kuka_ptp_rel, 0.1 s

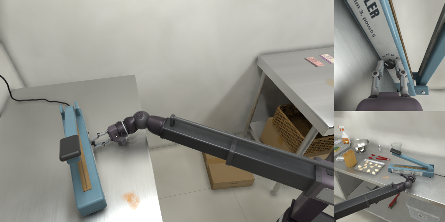R joints 81 229 226 -106 50 -150, 352 -1027 36, 82 -53 -21, -1 -38 92, 24. Torso joints 428. Camera 664 -497 722, -61 -40 -69, -55 84 0

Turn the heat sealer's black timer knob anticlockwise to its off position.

GRIP(37.7)
